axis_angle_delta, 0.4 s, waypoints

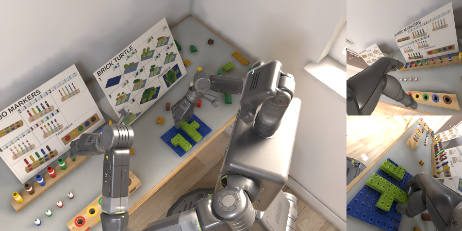R 274 -250 26, 0 -1 -100, 48 87 -1, 25, tips 15 19 124, 15 74 125, 6 44 72, -10 41 63, -22 39 56. L 469 136 335, 0 0 -100, -100 0 0, 96, tips 15 12 123, 21 -106 124, 4 -106 125, -13 -107 122, -28 -104 102. Base. Camera 92 596 1455, 14 -51 -85, -95 -32 4

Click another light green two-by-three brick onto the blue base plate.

right position: -1.0 -3.7 3.5; rotation: 0.00 0.00 -1.00 9.5; gripper: 3.1; thumb: 0.0 -0.3 0.0; index: 0.0 0.3 0.0; middle: 0.0 0.0 0.3; ring: 0.0 0.0 0.2; little: 0.0 0.0 0.3
left position: 0.0 0.0 0.0; rotation: -0.99 -0.08 0.10 0.1
base: 0.0 0.0 0.0
